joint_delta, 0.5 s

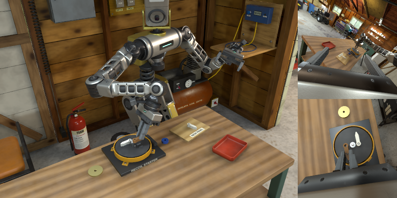R joints 52 73 -48 103 -122 113 123, 383 -492 97, -11 -44 -89, -97 24 0, 11. L joints 21 32 -3 118 -78 65 -22, 431 108 236, 28 -96 -7, -90 -29 32, 110. Torso joints 408. Base. Camera 1015 -1079 745, -61 62 -49, 73 69 -4

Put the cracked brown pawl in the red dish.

R612445431510488506391496
